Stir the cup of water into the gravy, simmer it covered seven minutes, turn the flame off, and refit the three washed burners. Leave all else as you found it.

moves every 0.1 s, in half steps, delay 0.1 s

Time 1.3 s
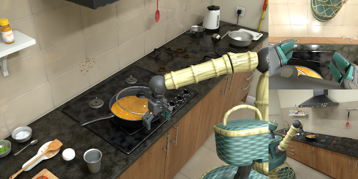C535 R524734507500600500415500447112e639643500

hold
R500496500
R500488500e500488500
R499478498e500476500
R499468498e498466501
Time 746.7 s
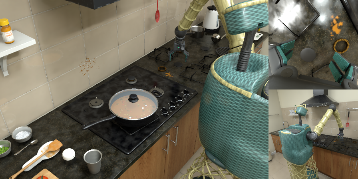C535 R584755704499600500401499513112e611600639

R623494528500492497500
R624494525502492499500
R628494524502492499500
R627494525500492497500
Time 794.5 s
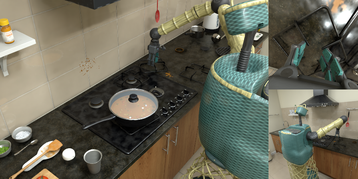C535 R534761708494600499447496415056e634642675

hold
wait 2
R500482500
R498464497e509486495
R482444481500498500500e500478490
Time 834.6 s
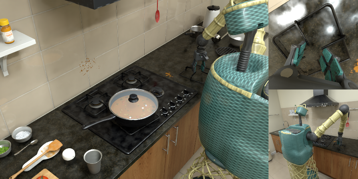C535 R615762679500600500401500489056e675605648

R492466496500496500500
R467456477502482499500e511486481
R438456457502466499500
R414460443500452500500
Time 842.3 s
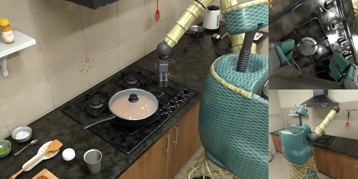C535 R543743616499600500507500400112e624603647

R553434454e572468479
R544446463e560476483
R532462473e544486488
R519476482e528492493
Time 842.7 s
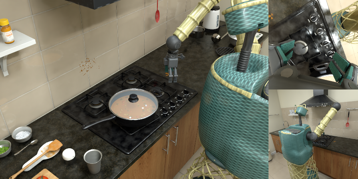C535 R554729606499600500507500400112e640596642

R508488491e513498497
Re503500500
hold
hold
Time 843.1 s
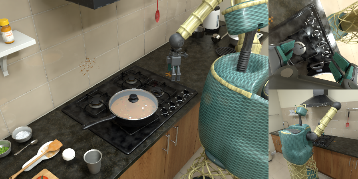C535 R557726603500600500507500400112e644594640

hold
hold
hold
hold
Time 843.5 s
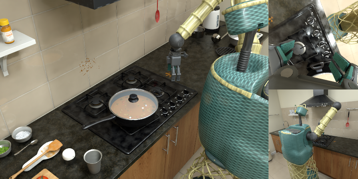C535 R557726603500600500507500400112e644594640

hold
hold
hold
hold
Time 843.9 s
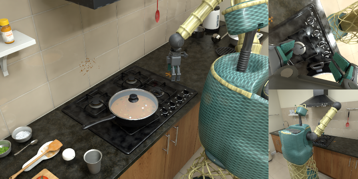C535 R557726603500600500507500400112e644595640

hold
hold
hold
hold
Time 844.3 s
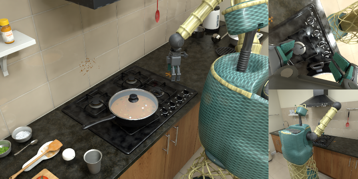C535 R557726603500600499507500400112e644595640

hold
hold
hold
hold
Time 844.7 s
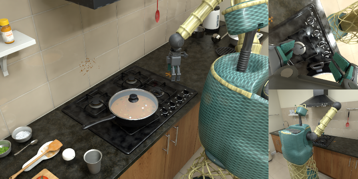C535 R557726603500600499507500400112e644595640

done
